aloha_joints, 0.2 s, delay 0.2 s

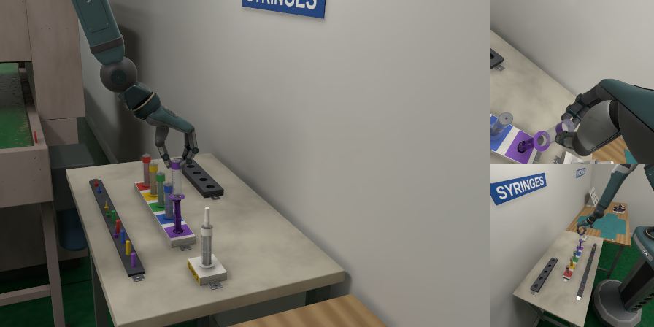R joints 30 32 130 -21 -3, 480 -226 199, 1 -5 -100, 89 -46 3, 14, tips 16 28 124, 23 58 125, 6 57 125. Torso joints 799. Base. Camera -145 -1120 597, 64 69 -34, 74 -67 3
[0.522, 0.562, 2.267, -0.367, -0.057, 0.15, 0.016, 0.028, 0.124, 0.023, 0.058, 0.125, 0.006, 0.057, 0.125, 0.799, 0.000, 0.000, 0.000]

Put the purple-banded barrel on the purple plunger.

[0.522, 0.597, 2.260, -0.396, -0.056, 0.00, 0.019, 0.057, 0.113, 0.021, 0.043, 0.120, 0.005, 0.043, 0.118, 0.799, 0.000, 0.000, 0.000]
